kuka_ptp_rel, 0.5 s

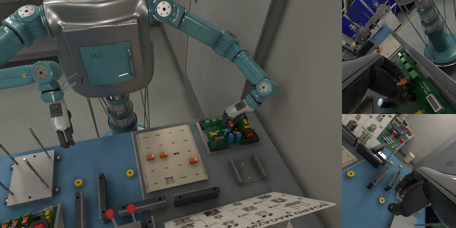R joints 82 47 -77 130 49 -91 78, 445 -157 198, 0 0 -100, 100 0 0, 34, tips 15 23 124, 21 71 125, 4 71 125. L joints 30 60 -21 67 99 -92 -101, 396 465 34, 0 0 -100, 0 100 0, 10, tips 15 -34 124, 24 -59 125, 6 -59 125. Torso joints 362. Base. Camera 1000 47 892, -63 16 -76, 23 97 1

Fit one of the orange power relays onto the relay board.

L: GRIP(13.0)
L: SET_thumb({thumb_x -0.7, thumb_y 12.5, thumb_z 3.1})
L: SET_index({index_x 1.2, index_y -6.1, index_z 1.7})
L: SET_middle({middle_x 0.3, middle_y -7.6, middle_z 2.1})
